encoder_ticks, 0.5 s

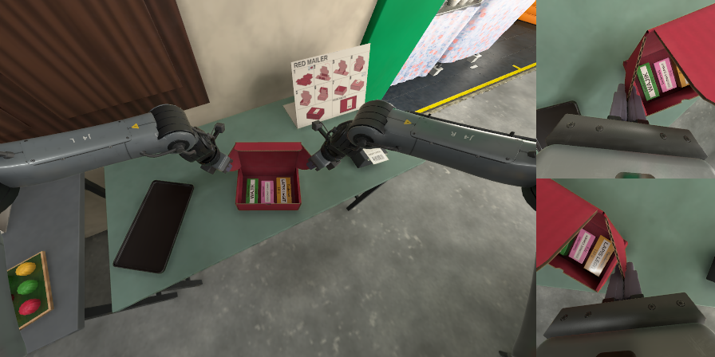R joints 105 36 -115 96 -55 4 -70, 578 -158 177, 25 21 -95, 66 -75 0, 6. L joints 104 35 -114 99 -57 -1 -57, 568 148 176, 28 -17 -95, -52 -85 0, 6. Torso joints 419. Base. Head 0 62. Camera 224 0 733, 47 0 -88, 0 -100 0
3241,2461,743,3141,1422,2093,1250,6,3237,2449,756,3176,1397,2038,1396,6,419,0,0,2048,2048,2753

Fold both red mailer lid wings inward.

3224,2412,784,3183,1346,1985,1571,0,3229,2373,779,3188,1317,1962,1721,0,418,0,0,2048,2048,2753
